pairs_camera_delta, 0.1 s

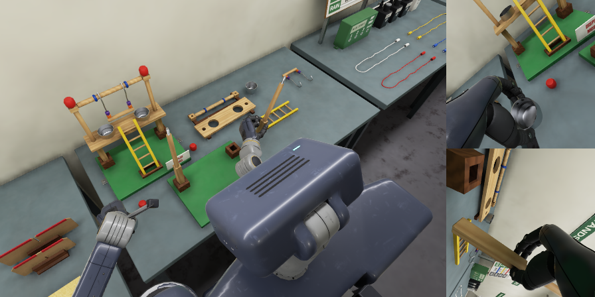R 143 -93 1029, 69 -43 58, -69 -63 36, 17, tips 15 28 124, 24 61 125, 6 60 125, -10 42 56, -22 42 51. L -300 228 852, 1 59 81, 61 64 -47, 52, tips 15 -13 124, 23 -80 125, 7 -79 125, -10 -42 56, -22 -42 51. Base. Camera 951, -1 -59 -81

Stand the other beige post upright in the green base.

R: position x=-32 y=-10 z=-16 rotation rx=+4.0 ry=+6.0 rz=-2.0 grip=-15 thumb thumb_x=+1 thumb_y=+13 thumb_z=-3 index index_x=-1 index_y=-7 index_z=-2 middle middle_x=+0 middle_y=-7 middle_z=-3 ring ring_x=+0 ring_y=-1 ring_z=+1 little little_x=+0 little_y=+0 little_z=+0 | L: position x=+0 y=-1 z=+0 rotation rx=-0.1 ry=-0.1 rz=+0.0 grip=-15 thumb thumb_x=+1 thumb_y=-14 thumb_z=-1 index index_x=-1 index_y=+8 index_z=-1 middle middle_x=+0 middle_y=+6 middle_z=-1 ring ring_x=+0 ring_y=+0 ring_z=+0 little little_x=+1 little_y=+0 little_z=+0 | base forward=+0 left=+0 turn_left=+0.0
